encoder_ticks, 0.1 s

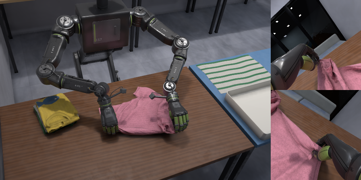R joints 69 32 -78 88 44 -67 69, 589 -106 29, -3 16 -99, 100 -9 -5, 1, tips 16 42 122, 21 58 125, 4 57 124, -13 54 121, -27 56 109. L joints 76 33 -97 72 -8 -32 100, 734 164 87, 62 -9 -78, -77 11 -63, 0, tips 15 -43 122, 21 -57 125, 4 -55 124, -12 -52 121, -28 -54 110. Torso joints 334. Base. Camera 1448 -394 1138, -67 30 -68, 36 93 6
2830,2412,1158,3054,2553,1291,2831,1,16,42,122,21,58,125,4,57,124,-13,54,121,-27,56,109,2915,2424,947,2871,1956,1687,3187,0,15,-43,122,21,-57,125,4,-55,124,-12,-52,121,-28,-54,110,334,0,0,2048

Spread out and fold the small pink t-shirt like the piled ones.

2830,2412,1158,3055,2553,1291,2831,0,16,46,121,21,54,124,4,56,124,-13,54,122,-27,57,109,2900,2412,959,2843,1929,1701,3199,0,16,-47,120,21,-52,123,4,-54,124,-12,-53,121,-28,-54,110,334,0,0,2048
